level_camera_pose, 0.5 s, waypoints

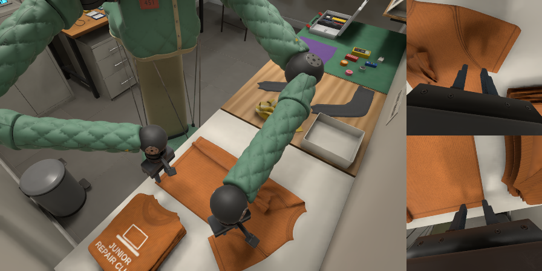R -150 739 430, 0 100 1, -61 1 -80, 36. L 80 726 237, 10 99 6, -90 12 -43, 30. Base. Camera 1586, 0 77 64, 100 0 0
R463685357500600501439501420036 L520681309510599506410512457030 B500500500

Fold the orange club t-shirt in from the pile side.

L512684292506600503407506463030
